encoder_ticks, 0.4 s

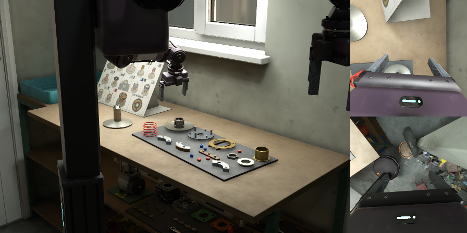R joints 147 4 125 116 31 36 148, 343 -494 1227, 0 0 -100, 0 -100 0, 110. L joints 2 29 33 68 -32 -72 100, 393 635 929, 3 30 -95, 97 21 9, 110. Torso joints 941. Base. Camera -236 -1201 1466, 31 90 -31, 94 -33 0
3717,2096,3468,3371,2400,2457,3734,110,2067,2377,2419,2824,1686,1232,3185,110,941,0,0,2048

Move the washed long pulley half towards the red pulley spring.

3717,2096,3470,3369,2400,2458,3735,110,1953,2312,2610,2928,1891,1087,3132,110,940,0,0,2048
